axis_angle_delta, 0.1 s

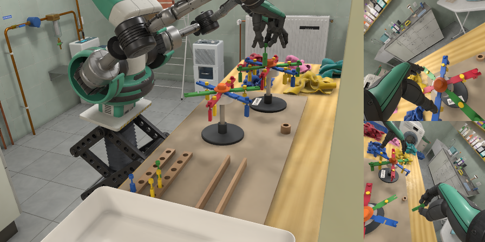R 623 -77 366, -1 0 -100, 59 81 -1, 7, tips 15 36 124, 24 58 125, 7 59 125, -10 41 61, -21 40 55. L 563 275 266, 0 -1 -100, -98 -18 0, 96, tips 15 12 123, 21 -106 124, 4 -106 125, -13 -107 122, -28 -104 102. Base. Camera 851 -1135 640, -40 80 -44, 91 42 -7

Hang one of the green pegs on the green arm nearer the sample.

right position: -0.2 4.6 -2.5; rotation: 0.07 -0.08 0.99 2.0; gripper: 0.0; thumb: 0.0 0.3 -0.1; index: 0.0 -0.1 0.0; middle: 0.0 -0.1 -0.1; ring: 0.0 0.0 0.1; little: 0.0 0.0 0.0
left position: 0.0 0.0 0.0
